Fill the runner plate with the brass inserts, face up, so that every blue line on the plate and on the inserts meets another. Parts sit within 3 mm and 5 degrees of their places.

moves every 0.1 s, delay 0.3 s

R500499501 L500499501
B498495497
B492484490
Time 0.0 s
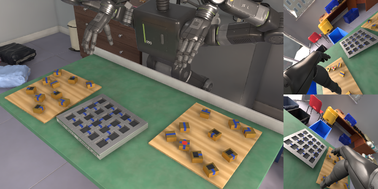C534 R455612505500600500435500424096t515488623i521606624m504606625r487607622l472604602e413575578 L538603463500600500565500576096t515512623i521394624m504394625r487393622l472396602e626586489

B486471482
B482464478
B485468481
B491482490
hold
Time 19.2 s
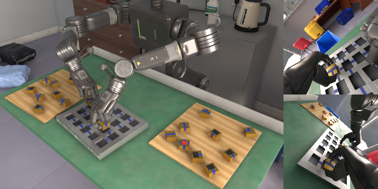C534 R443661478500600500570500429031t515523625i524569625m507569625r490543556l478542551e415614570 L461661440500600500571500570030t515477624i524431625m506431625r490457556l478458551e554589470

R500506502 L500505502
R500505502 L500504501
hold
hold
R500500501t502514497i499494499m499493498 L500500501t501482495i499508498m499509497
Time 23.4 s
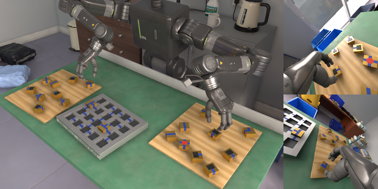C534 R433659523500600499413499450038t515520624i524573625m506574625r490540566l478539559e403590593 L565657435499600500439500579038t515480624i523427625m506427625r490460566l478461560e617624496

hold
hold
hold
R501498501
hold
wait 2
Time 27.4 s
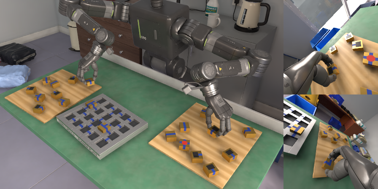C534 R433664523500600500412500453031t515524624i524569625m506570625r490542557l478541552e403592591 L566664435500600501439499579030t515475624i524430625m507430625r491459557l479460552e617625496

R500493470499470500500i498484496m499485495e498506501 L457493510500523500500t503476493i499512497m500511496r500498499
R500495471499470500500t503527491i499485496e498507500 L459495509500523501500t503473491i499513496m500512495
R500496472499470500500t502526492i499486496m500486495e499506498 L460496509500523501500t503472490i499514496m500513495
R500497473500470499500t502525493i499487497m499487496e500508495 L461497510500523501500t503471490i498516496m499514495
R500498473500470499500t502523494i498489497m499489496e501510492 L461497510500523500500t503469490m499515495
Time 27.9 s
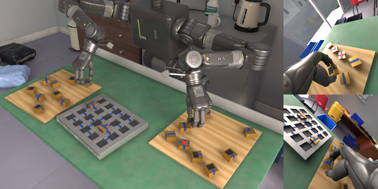C534 R433657508500600501448500414030t515524624i523569625m506569625r490543556l478542551e402591594 L543656439501600500476500597030t515476624i524430625m506430625r490457556l478458551e613615490

R500498472499470499500t502520495i498490498m499490497e502513489 L461498509500524500500
R500499472499470500500t502518495i499491498m500491497 L460498509500524501500t503471490m500514495
R500498472499470500500t502516496i499492498m500492497 L460498509500523501500t502474492i499514497m500513496
R500498471499470500500t501515496 L460497509500523501500t502477493i499512497m500511496
R500498471499470500500t501516496 L459498509500523501500t501480494i499511497m499510497
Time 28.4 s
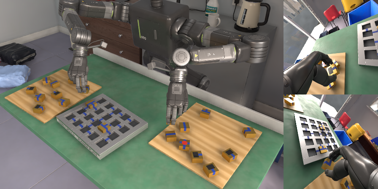C534 R433656494500600501498501400031t515524625i523569626m506569626r490543556l478542551e403595591 L523656443501600500517500599030t515475624i523430626m506430625r490457556l478458551e606604485

R500498470499470500500t501519495i499491498m499491497 L457497509500523501500t501483495i499510497m499509497e475482489
R500498470499471500500t502523494i499489498m499489497 L457498510500522501500t501484496i499509497m500508497e470485488
R500500472499475500500t502524493i499488497m499489496 L460498509500519501500t501483496m500509497
R500502477499479500500 L466500508500516501500t502476493i498512497m500512496
R500504485499485501500t501522494i499489497 L476503506499511501500t503470490i498514496m499513495
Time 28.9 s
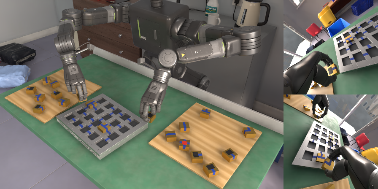C534 R433656480500600501543501410031t515523624i523569625m506569625r490543556l478542551e409607577 L505656447501600500551499586030t515476624i524430626m506430625r490457556l478458551e595593479

R500504493499491501500t501520494i499490497m500490496 L487504504499507501500i498515496m499514495
Rt501520495m500491497 L495501502
hold
Rt502522494m500490497 L500498502t503472491
Rt502523494i499489498 Lt502473491i499514496m500513495
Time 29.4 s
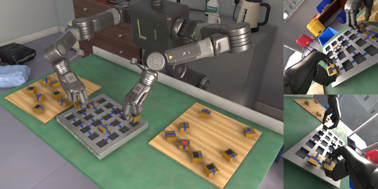C534 R433658469500600500570500429031t515523624i524569625m506569625r490543556l478542551e426612560 L489658450500600500571500571030t515476624i523431625m506430625r490457556l478458551e583589475

R500498501500500500500 Lt502474492i499513497m500512496
Rt502522494 Lt502475492
Rt501520495i499490497 Li498512497
Rt501518496i499491498m499491497 L501497501t502477493m499511496
Rt501516496i499492498m500492497 Li499511497
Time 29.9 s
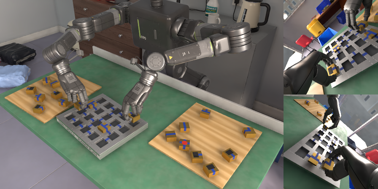C534 R433658468500600500570500429031t515524624i524569626m506569626r490543556l478542551e426612560 L489658450500600500571500571030t515476624i524431625m507430625r490457556l478458551e583589475

Rt501516496 Lt502478494
Rt501515496i499493498
hold
Rt502517496i499492498m499492497 Lt502479495i498510498m499510497
R501502502t502520495i499491498m499491497 L499502502t502479494
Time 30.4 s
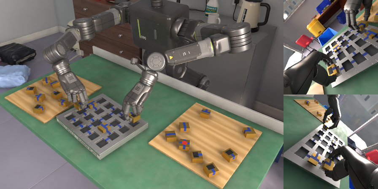C534 R433658468500600500571500429031t514523624i524569626m507569626r490543556l478542551e427612560 L489658450500600500571500571030t515476624i524431625m507430625r490457556l478458551e584589475

R501506502500501500500t502524493i499489497m499489496 L499506502500499500500t502478494i498511498
R501508502t502525493 L499508502t502479494
R500506502500501500500t502524493 L499507501
R500505502 L500506501t502481495i499510497m500509497
R500505502 L501506501
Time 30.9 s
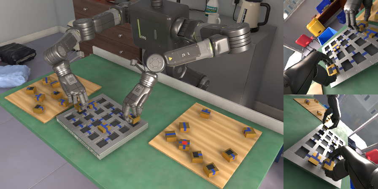C534 R433660468500600500570500429031t515523624i524569626m506569625r490543556l478542551e427613560 L489660450500600500570500571031t515476624i523430626m506430625r490457556l478458551e583589475

R501506502t502523494 L500505502t502482495
R501506502 L500506502t502481495
R500504502 Lt502479494i499511497m500510496
Rt503521494i498490497 L500500501t502477493m500511496
Rt502519495i499491498m500491497 Lt502475493i499512497m500512496
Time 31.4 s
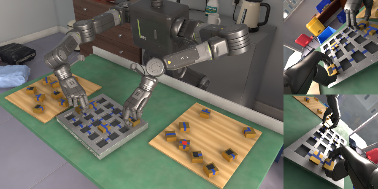C534 R433664468500600500570500428031t515523624i524569626m506569625r490543556l478542551e427615560 L489664450500600500570500571031t515476624i523430625m506430625r490457556l478458551e582590474

Lt502475492i499513497
Rt503522494i499490497m499490496
R501500502t501513497i499494499m499494498 L500500501t501484496i499508498m499507497
Rt500502500i500499500m500499500 Lt500497500i500501500m500501500
Rt500499500i500501500m500501500 Lt500501500i500499500m500499500
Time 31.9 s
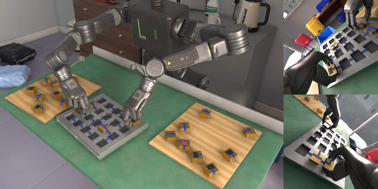C534 R433665468500600500570500428031t515523624i524569625m507569625r490543556l478542551e427616560 L489665450500600500570500571030t515476624i524431625m507430625r490457556l478458551e581590474

Rt500499500i500502500m500502500 Lt500502500i500498500m500499500
Rt500498500i500502500m500502500 Lt500502500i500498500m500498500
Rt500498500i500503500m500503500 Lt500503500i500497500m500497500
Rt501497500i500503500
Ri500503500m500503500 Lt500503500i499498500
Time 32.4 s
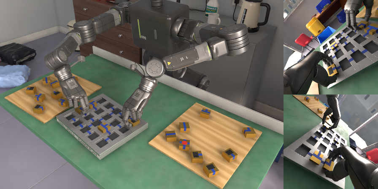C534 R433665468500600500570500428034t514521624i524570625m506571625r490543556l478542551e427616560 L489665450500600500570500571034t515478624i524429626m507429625r490457556l478458551e581590474

Rt501497500i500503500 Lm500498500
Lt500503500
Rm501501500 Lm500499500
R500499501 L501499501
R500496501r500498505l500498504 L501495501i500499499
R500488502t500507500i500497500m499497500r500498510l501497508 L501487501t501500500i501500499m500501500r500502505l500502504
R494478505499503500500t501514498i499494499m499494499r500499506l501498505 L505477497500502500500t501495500i501503500m499502500r500503510l501503508
R481469514499507500500t501520495i499490498m499491497r500501500l501501500e477483517 L518469486500504500500t501487498i500506499m499506498r500502507l501502506
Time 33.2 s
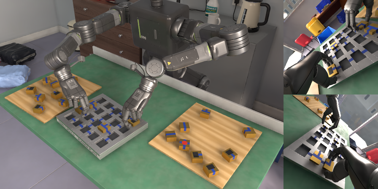C534 R433665468500600500570500428041t515518624i524574625m507574625r490543556l478542551e427616559 L489665450500600500570500571041t515481624i523426626m507425625r490457556l478458551e581591474

R467470523500511500500t500497500i500501500m500502500r500500502l500500502e468482527 L532469474500506500500t500499500i500499501m500501500r500501506l501501505
R456477530500514500500t499490502r500500502l500500502e464487534 L543477465500508500500i500498500r500500502
R451487532500515500500r500500502l500500502e467494537 L547487460500509499500i500497501m500497501
R447494534500516500500m500502501r500500502l500500502e470497538 L549494457500510499500
R448498534500517499500i500501500e474498537 L549498458500510499500
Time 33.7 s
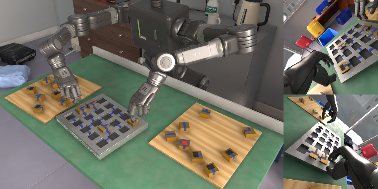C534 R427655472500600500563500423019t516533621i523567624m506567623r490541562l479540556e419610566 L496655444499600500573500568029t516474623i523430625m506429624r490459564l479461558e590591477

R447499534500517500500e478498536 L550499458499510500500
R448499533500517500500e482498533 L550499458499510500500
R448499534500517500500e484498531 L551499457499510500500
R448500534500516500500e487500529 L550499457499510499500
R448502534500516500500e489501526 L549501458499510499500
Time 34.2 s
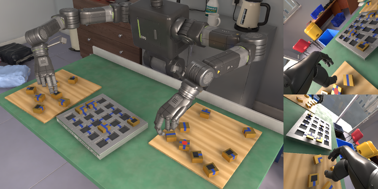C534 R398652490500600500536500407038t515520625i524573625m506573625r490541566l479539560e404608586 L523651421499600501584500554038t515480624i523427626m506427625r490460566l479461559e603601483

R450507532500515500500e492503522 L547506460499510499500
R456514528500513500500 L542514465499508500500
R466518522500510500500 L533518472499506500500
R481520514500507500500 L520519484499504500500
R492515506 L508514494
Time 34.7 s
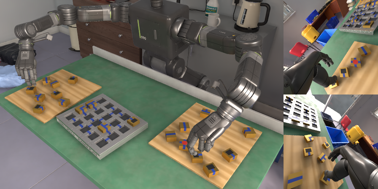C534 R372654506500600500509500400038t515520625i524573625m506573625r490541566l479539560e397608601 L547654399500600501592500539038t515480624i523427626m506427625r490460566l479461559e598601479

L503507500
R500501502 L501501501
L500498501500500499500
L500498501
hold
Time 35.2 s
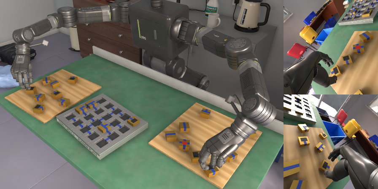C534 R365661510500600500501500400038t515520625i524573625m506573625r490541566l479539560e396612605 L554661393499600500594501534038t515480624i523427626m506427625r490460566l479461559e589604474

Rt500499500i500501500m500501500 L500499502t500502500i500498500m500499500
R501502501t500497500i500504500m500503500 L499502502t500503500i500497500m500497500
R501505501 L499506502t500503500i500497500
R501509501 L498509501
R500510501m500501500 L499509501
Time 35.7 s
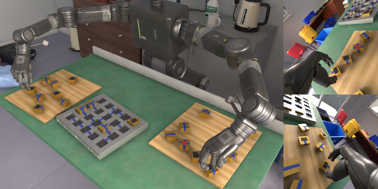C534 R365662510500600500501500400038t515520625i524573625m506573625r490541566l479539560e396612605 L555661393500600500594500534038t515480624i523427626m506426625r490460566l479461559e588604474

R500509501 L499508502
R500507501 L500506502
R500505501 L500504502
R500504502 L500503501
hold
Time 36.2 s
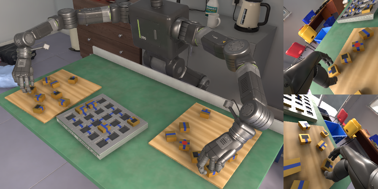C534 R365666510500600500501500400045t514517625i524577625m506576625r490541566l479539560e396615605 L554666393500600500594500534044t515483624i524424626m506424625r490460566l479461559e587606473

hold
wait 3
R500499501
L500498503
hold
hold
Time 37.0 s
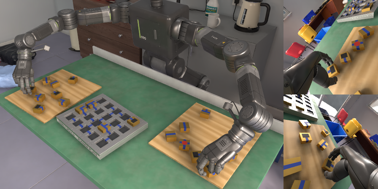C534 R365668510500600500501500400045t514517625i524577625m506576625r490541566l479539560e396616605 L554668393500600500594500534044t515483624i524424626m506424625r490460566l479461559e587607473

hold
Rt501505500i500496500m500495500 Lt500495500i500505500m500504500
Rt501506500i500491500 Lm500505500
Ri500496500m500495500 Lt500495500i500506500m500505500
Rt500505500i500496500m500495500 Lt500496500i500506500m500505500
Rt500504499m500498499 Lt500496500m500505500
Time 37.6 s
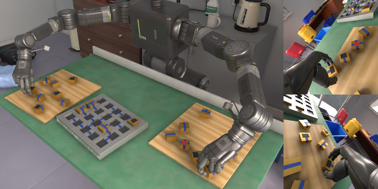C534 R365668510500600500501500400041t515519625i524575625m506574625r490541566l479539560e396616605 L554668393500600500594500534040t515481624i524426626m506425625r490460566l479461559e588607473

Rt501520495i499491498m500491497r500500498l500500498 L500499502t501490498i500506498m500505498
Rt503534488i498484496m499484494r500500497l501500497 Lt502475492i499512496m500511495r500500497l500499498
Rt504539483i498481494m499481492 Lt504462485i498518494m499516493l501500497
Rt504537484r500500497l501501497 Li497519494m499517493r500500497
R500499501i498480494m500481492r499500497 Lt504462485i497521494m499519493r500500497l501499497
Rt504535486i498481494m500481493l500500498 Lm500518493r500500497l501500497
Rt503532488i498482495m499483494r500500497l500500498 L500499501t504466487i498519495m500517494
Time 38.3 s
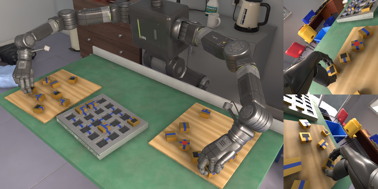C534 R365668510500600500501500400030t515525624i523570625m506570625r490541564l479539558e396616605 L554668393500600500594500534030t515476624i524431625m506430625r490459564l479461558e588607473

Rt503528490i498485496m499485495l500500498 L500499501t504469489i498517495m500515495r500500497l500500498
R501498501t502523493i499488497m499488496r500501497l500501498 L500498501t503474492i499514496m499512496l500500498
R500494501t501519495i499490498m500490497r500501497l500501498 L500494502t502479494i499512497m499510497r500499497
R500487501t501517495i499491498m500491497l500501498 L500485502500499500500t502482495i499510497m500508497l500499499
R506479500500498500500t501516496r500501498e500488499 L494476507t501483496i499509498m500507498l500499499
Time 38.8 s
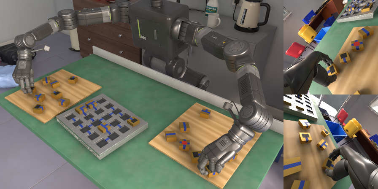C534 R365668510500600499501499400030t515525624i523570625m506570625r490541559l479540554e396616605 L554668393500600500594500534030t515476624i523431625m506431625r490460560l480461554e587607473

R520475497500495500500t501519495i499490498m500490497l500501499e500485500 L482471519499497500500t501484496r499499499
R535475493500491500500t502526492i499487496m499487495r499502499 L470472531499495500500t502481495i499510498m500509497l500499499
R546480490500489500500t503530490i499485496m499485495 L459477539500493501500t502478494i499512497m500510497r500499499
R552487487500487500500 L454485543500493501500t502476493i498513497m500511496r500499499
R554494486500486500500m500486495e503496490 L451491546500493500500t503475493l500499500
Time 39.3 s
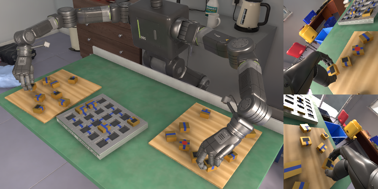C534 R368662509500600500504500400031t515524624i523570625m506570625r490542556l478541551e396612605 L551662396501600500593499536031t515477624i524431625m506430625r490459557l479460552e592603476

R555495486500486500500t503529491e504496487 L451493547500492500500r500499499
R555496487500486499500t503528491i498487497m500487495e505497485 L451495547501492500500t503476493m499511496e501499502
R555497487500485499500t503527492i498488497e506500482 L452496547501491501500
R555498486500484500500t503525492m499488496e507501479 L451498547501491501500t502478494i499512497m499510497
R555498486500485500500t502523493i499489497m499489496e509501477 L452497546500491501500
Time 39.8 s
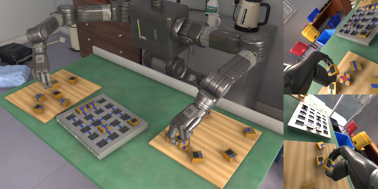C534 R394656503499600500526500403030t515524624i524569625m507569625r490543556l478542551e396609602 L529655416501600499588500547030t515476624i524431626m507430625r490457556l478458551e604603483

R556498487500485499500t502522494i499490498m499490497e510501476 L451498547500492500500t502480495i499511497
R555498487499485499500t502521494e512500474 L451496546500492501500m500509497
R555499487499486500500 L451498547501492500500t502481495
R554498487500487500500t502520495 L452497546501492501500i499510497
R551499488500488500500t502519495m500490496 L456498543500493500500
